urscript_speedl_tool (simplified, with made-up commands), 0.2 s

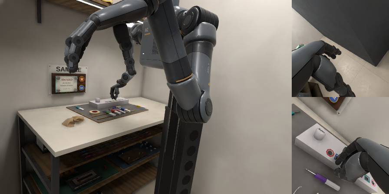R -227 309 1358, -2 100 -1, -79 -1 61, 7, tips 16 35 123, 25 59 124, 6 58 124, -13 40 67. L -82 18 346, -1 100 0, 89 1 45, 96, tips 17 13 122, 29 -106 123, 6 -107 125, -18 -107 121. Base. Camera 402, 2 20 98, 99 -11 0

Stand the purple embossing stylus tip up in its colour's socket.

right: speedl(in_tool([-0.081, -0.059, 0.076, 0.05, -0.01, 0.02]), a=5)
right: rq_move(236)
right: set_thumb([0.000, 0.000, 0.000])
right: set_index([0.000, 0.000, 0.000])
right: set_middle([0.000, 0.000, 0.000])
right: set_ring([0.000, 0.000, 0.000])
left: speedl(in_tool([0.000, 0.000, 0.000, 0.00, 0.00, 0.00]), a=5)
left: rq_move(0)
left: set_thumb([0.000, 0.000, 0.000])
left: set_index([0.000, 0.000, 0.000])
left: set_middle([0.000, 0.000, 0.000])
left: set_ring([0.000, 0.000, 0.000])
set_base([0.000, 0.000, 0.00])
